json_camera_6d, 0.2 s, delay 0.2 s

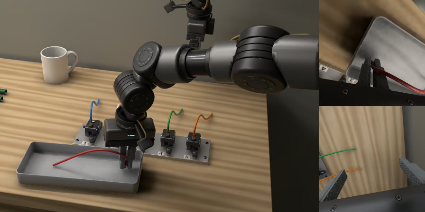R 101 -142 1310, -4 83 55, 16 -54 82, 110. L -80 136 1103, -12 80 59, -97 2 -23, 7. Camera 753, 4 -83 -55
{"right": {"position": [0.101, -0.142, 1.310], "rotation": [-0.986, -0.122, 0.117, 0.165, -0.541, 0.825], "gripper": 0.110}, "left": {"position": [-0.080, 0.136, 1.103], "rotation": [0.197, 0.605, -0.771, -0.972, 0.020, -0.232], "gripper": 0.007}}

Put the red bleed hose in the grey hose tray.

{"right": {"position": [0.101, -0.142, 1.310], "rotation": [-0.986, -0.122, 0.117, 0.165, -0.541, 0.825], "gripper": 0.110}, "left": {"position": [-0.080, 0.139, 1.106], "rotation": [0.197, 0.606, -0.771, -0.972, 0.020, -0.233], "gripper": 0.000}}
